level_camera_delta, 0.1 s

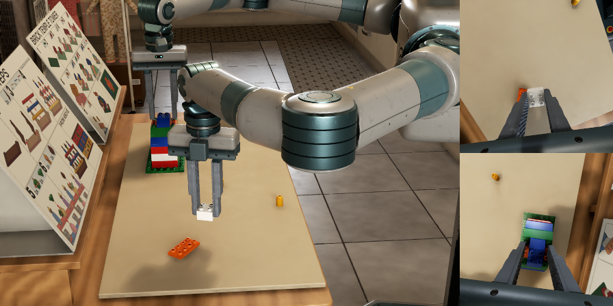R -175 566 1512, 0 100 0, -100 0 -4, 43. L -57 619 1118, 0 100 0, 97 0 -23, 30. Base. Camera 711, -1 41 91, 100 2 0

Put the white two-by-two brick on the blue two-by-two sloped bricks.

R518482519500500500500 L479479576500495501485 B500500500
